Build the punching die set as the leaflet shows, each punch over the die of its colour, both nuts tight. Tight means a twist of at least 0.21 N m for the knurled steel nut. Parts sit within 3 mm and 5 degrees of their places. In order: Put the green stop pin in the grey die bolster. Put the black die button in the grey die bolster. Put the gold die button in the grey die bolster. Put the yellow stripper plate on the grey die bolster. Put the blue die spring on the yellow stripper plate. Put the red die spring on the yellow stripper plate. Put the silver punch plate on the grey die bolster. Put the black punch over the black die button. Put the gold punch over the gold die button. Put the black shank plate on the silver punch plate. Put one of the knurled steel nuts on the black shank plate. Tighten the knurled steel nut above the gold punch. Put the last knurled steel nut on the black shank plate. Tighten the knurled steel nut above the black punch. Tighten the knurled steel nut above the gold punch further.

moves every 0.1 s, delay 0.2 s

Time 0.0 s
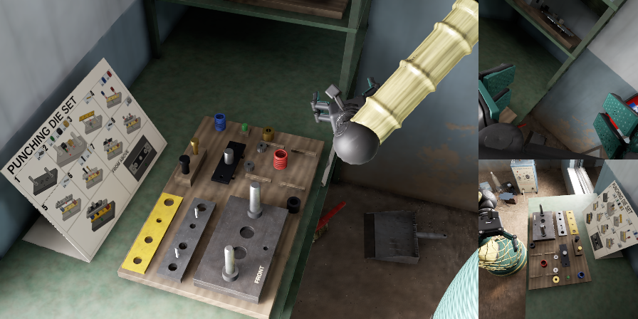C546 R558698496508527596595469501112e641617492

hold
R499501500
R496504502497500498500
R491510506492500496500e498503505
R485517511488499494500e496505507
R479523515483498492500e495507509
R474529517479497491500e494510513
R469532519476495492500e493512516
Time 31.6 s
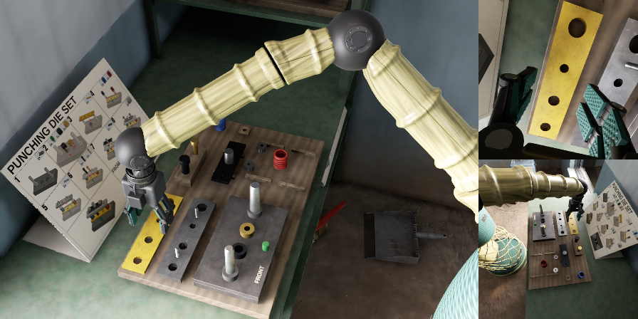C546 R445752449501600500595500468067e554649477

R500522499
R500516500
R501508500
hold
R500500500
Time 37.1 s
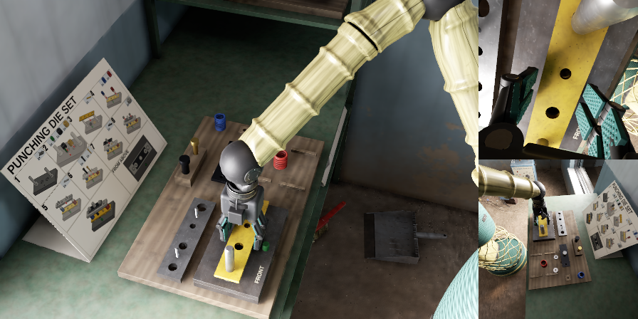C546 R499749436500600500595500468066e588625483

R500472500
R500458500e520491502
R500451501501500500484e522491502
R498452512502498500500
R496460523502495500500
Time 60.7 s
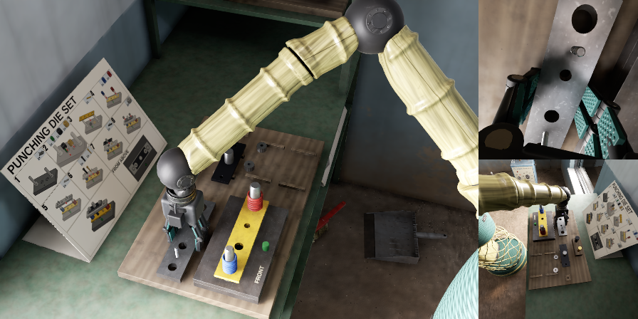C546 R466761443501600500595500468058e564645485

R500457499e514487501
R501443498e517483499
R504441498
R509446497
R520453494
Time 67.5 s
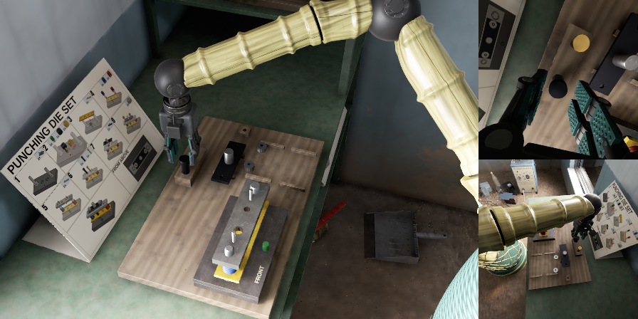C546 R462741491501600500598499481042e578651505

R500500499
R500499499500500500471
hold
hold
hold
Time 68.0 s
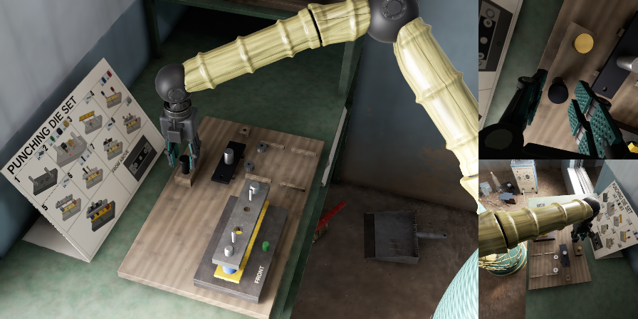C546 R462743491500600500598500481041e577652506

R500499500
R500491500
R500480500
R501472499
R501469497
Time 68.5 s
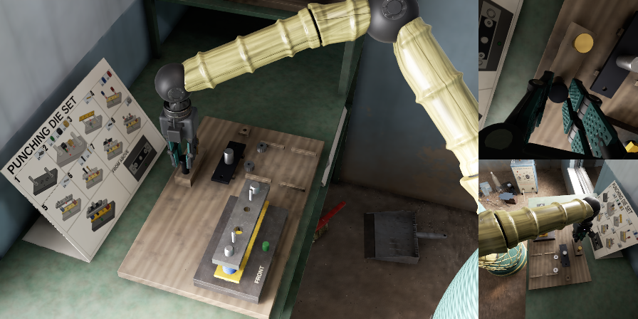C546 R462742491501600500598499481024e577652505

R505466490
R510466481e512484494
R517471469e515482494
R522481460e516481493
R524486456e516481491
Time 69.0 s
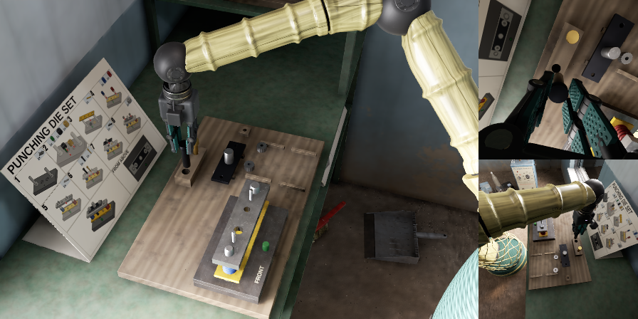C546 R464726487500600500598500481024e582645502

R523486456e515482490
R524486456e514482489
R524486455e513483488
R524486455e512483488
R524486456e512483487
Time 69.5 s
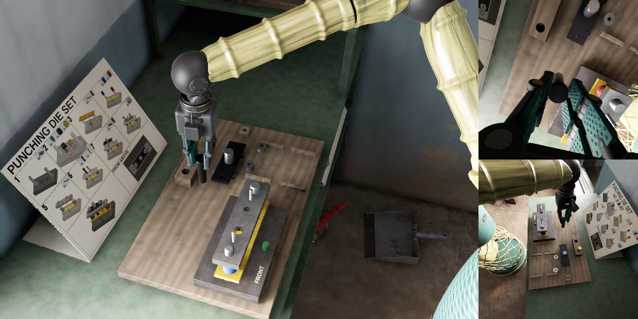C546 R476717465500600501598500481024e590634497

R524486456e511484486
R524487456e510485485
R523489456e509485485
R522493459
R515504473
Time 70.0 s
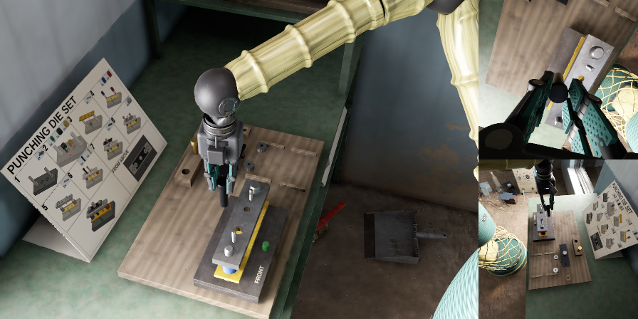C546 R490710441500600501598500481024e597625490

R507513487
R501512496
R500504499
hold
hold
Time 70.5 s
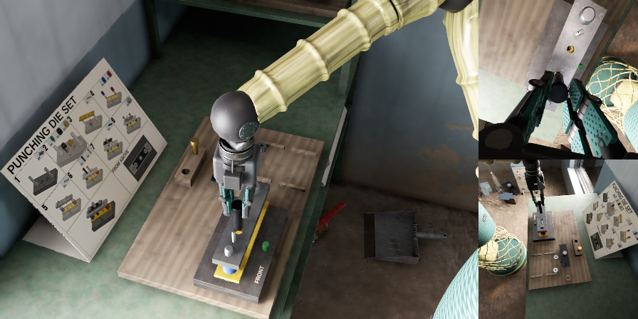C546 R496713428501600500598499481024e598622485

R500501499
R499503499
R500504499
R500504499
R500504500
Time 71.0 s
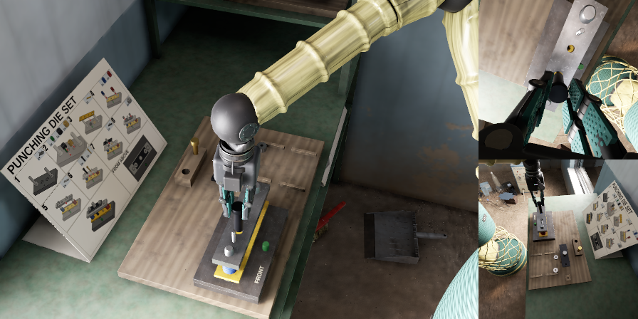C546 R496713428501600500598499481024e598622485

R500503500
hold
hold
hold
R500508500
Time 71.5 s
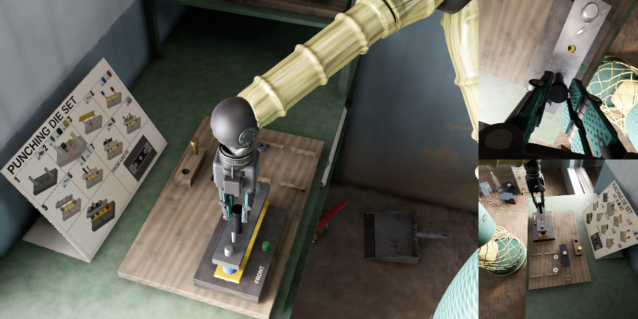C546 R496715428501600500598499481024e597622485

R500517500
R500523499
R500523499e491506503
R501520500e492506504
R500517500e494505502
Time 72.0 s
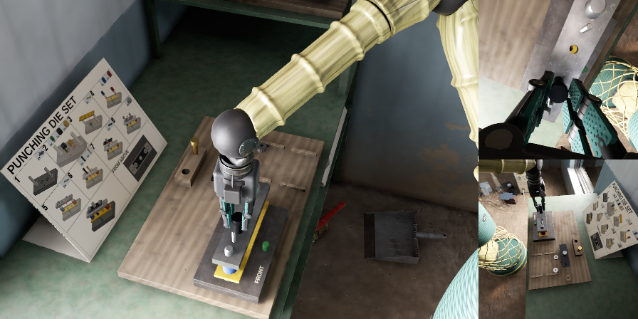C546 R496723428501600500598499481024e595623485

R500512499
R500508499500500500510
hold
R501501499
hold
